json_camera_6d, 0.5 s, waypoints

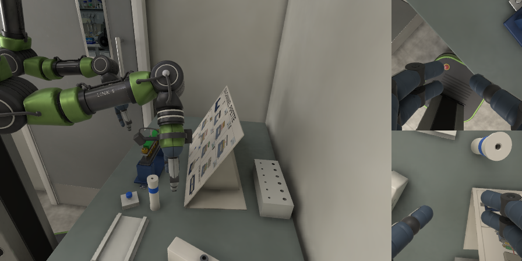R -58 116 560, -3 86 51, -15 -51 84, 49, tips 0 -34 145, 12 33 147, -12 33 147. L -282 -23 902, 6 80 60, 55 47 -69, 26, tips 0 22 145, 12 -21 147, -12 -21 147. Base. Camera 533, 2 -88 -47
{"right": {"position": [-0.058, 0.116, 0.560], "rotation": [-0.988, 0.056, -0.147, -0.155, -0.512, 0.845], "gripper": 0.049, "thumb": [0.000, -0.034, 0.145], "index": [0.012, 0.033, 0.147], "middle": [-0.012, 0.033, 0.147]}, "left": {"position": [-0.282, -0.023, 0.902], "rotation": [0.834, -0.368, 0.411, 0.548, 0.473, -0.690], "gripper": 0.026, "thumb": [0.000, 0.022, 0.145], "index": [0.012, -0.021, 0.147], "middle": [-0.012, -0.021, 0.147]}, "base": [0.000, 0.000, 0.000]}

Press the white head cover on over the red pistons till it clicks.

{"right": {"position": [-0.004, 0.202, 0.457], "rotation": [-0.894, -0.226, 0.388, 0.449, -0.446, 0.775], "gripper": 0.050, "thumb": [0.000, -0.034, 0.145], "index": [0.012, 0.033, 0.147], "middle": [-0.012, 0.033, 0.147]}, "left": {"position": [-0.281, -0.023, 0.903], "rotation": [0.834, -0.368, 0.410, 0.548, 0.473, -0.690], "gripper": 0.026, "thumb": [0.000, 0.022, 0.145], "index": [0.012, -0.021, 0.147], "middle": [-0.012, -0.022, 0.147]}, "base": [0.000, 0.000, 0.000]}
